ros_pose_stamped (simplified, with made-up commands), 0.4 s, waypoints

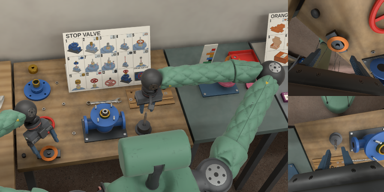R 529 -155 946, 0 0 -100, 0 100 0, 34. L 499 293 847, -38 -28 -88, 59 -81 0, 94. Base. Camera -459 309 2437, 56 -25 -79, -29 -95 10
right_pose: {position: {x: 0.5288, y: -0.1550, z: 0.9458}, orientation: {x: 0.000, y: -1.000, z: 0.000, w: 0.002}}
right_gripper: {position: 0.0338}
left_pose: {position: {x: 0.4992, y: 0.2928, z: 0.8473}, orientation: {x: 0.923, y: 0.299, z: -0.230, w: 0.076}}
left_gripper: {position: 0.0938}
base: {forward: 0.0000, left: 0.0000, turn_left: 0.000}

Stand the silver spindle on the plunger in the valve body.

right_pose: {position: {x: 0.5314, y: -0.1568, z: 0.8827}, orientation: {x: 0.000, y: -1.000, z: 0.001, w: 0.000}}
left_pose: {position: {x: 0.4997, y: 0.2917, z: 0.8462}, orientation: {x: 0.923, y: 0.299, z: -0.229, w: 0.075}}
base: {forward: 0.0001, left: 0.0000, turn_left: 0.000}
